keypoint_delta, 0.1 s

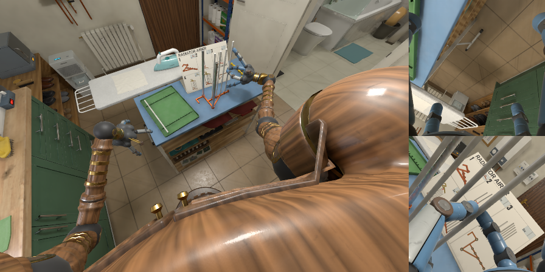R 174 628 871, -92 1 40, 40 1 92, 2, tips 0 -10 177, 141 0 162, 0 11 177, -140 0 163. L -443 755 397, -10 92 37, 36 38 -85, 195, tips 0 110 179, 110 0 179, 0 -110 179, -110 0 179. Base. Camera 855, 0 88 48, 100 0 0

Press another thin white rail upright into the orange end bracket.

R499500500502500504499500495t500530476i492500506m500456461r508500506 L500500500 B500500500
